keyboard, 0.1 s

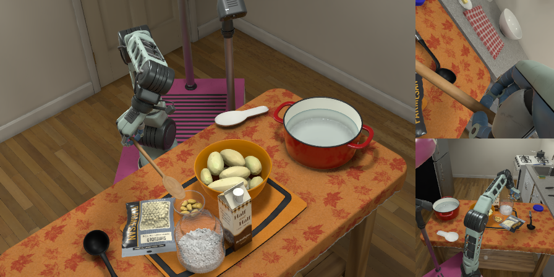R -294 1146 1280, -12 98 17, -72 3 -70, 1, tips 15 28 91, 16 46 92, 5 38 53, -9 36 47, -18 35 43. Camera 2369, -4 67 74, 100 7 0

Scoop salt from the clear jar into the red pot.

> d3 r5 s19 i1 q4 j1 x1
